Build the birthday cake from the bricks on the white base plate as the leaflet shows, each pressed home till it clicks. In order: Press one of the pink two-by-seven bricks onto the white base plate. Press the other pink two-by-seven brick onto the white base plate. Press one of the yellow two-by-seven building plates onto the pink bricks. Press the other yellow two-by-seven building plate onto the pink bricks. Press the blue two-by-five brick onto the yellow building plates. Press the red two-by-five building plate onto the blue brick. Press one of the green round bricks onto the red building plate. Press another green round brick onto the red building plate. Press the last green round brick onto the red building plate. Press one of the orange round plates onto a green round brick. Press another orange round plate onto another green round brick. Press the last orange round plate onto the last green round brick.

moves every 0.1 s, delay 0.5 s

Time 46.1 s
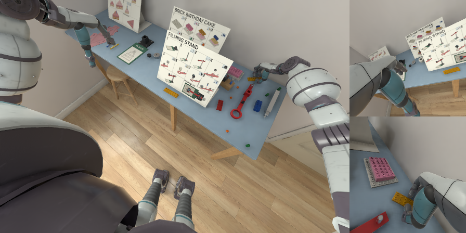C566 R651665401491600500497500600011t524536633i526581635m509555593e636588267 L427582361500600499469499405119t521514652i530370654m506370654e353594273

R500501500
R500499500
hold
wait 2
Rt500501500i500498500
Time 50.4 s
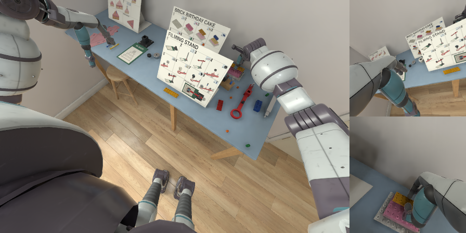C566 R617655421493600505560500580006t524539633i526576636m509555578e621590282 L427582361500600499469499405119t521514652i530370654m506370654e353594273

R500503500
R500505500
R500504500
hold
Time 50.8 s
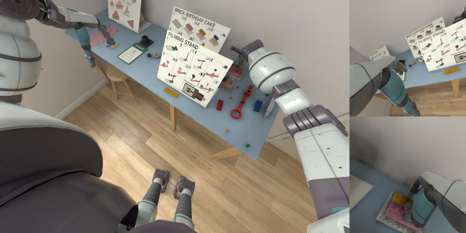C566 R615657421494600507562498578006t524539633i526576636m509555578e620592282 L427582361500600499469499405119t521514652i530370654m506370654e353594273

hold
R500502500
R500500500
R500500499
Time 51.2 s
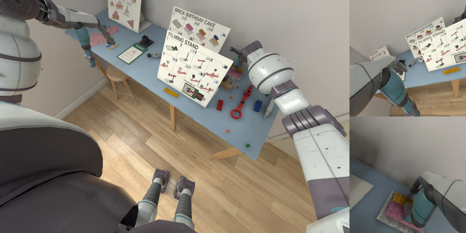C566 R615658421494600507562498578006t524539633i526576636m509555578e620592282 L427582361500600499469499405119t521514652i530370654m506370654e353594273

hold
R500501499
R500502499
R500503500
Rt500506498i501493497
R500503500t500507497i501493496
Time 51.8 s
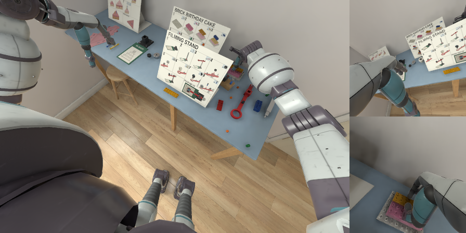C566 R615657421494600507562498578006t524539633i526576636m509555578e620592281 L427582361500600499469499405119t521514652i530370654m506370654e353594273

Rt501508497i502492496
Rt501509496i502491495
hold
R500500500
hold
